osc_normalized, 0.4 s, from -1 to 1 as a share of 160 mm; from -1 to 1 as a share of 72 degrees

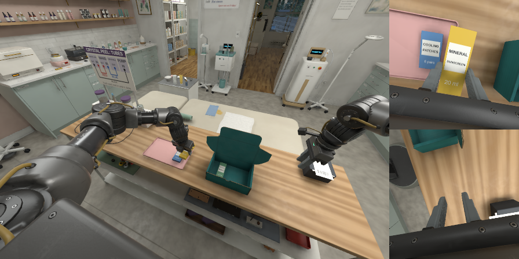R 643 -247 235, 0 18 -98, 100 0 0, 30. L 596 291 106, 26 -2 -96, -7 -100 0, 44. Base. Camera 128 34 734, 70 30 -65, 40 -92 0

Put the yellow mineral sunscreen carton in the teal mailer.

[0.000, 0.000, 0.000, 0.000, 0.000, 0.000, 0.46, -0.022, -0.565, 0.077, 0.000, 0.000, -0.008, 0.25, 0.000, 0.000, 0.000]
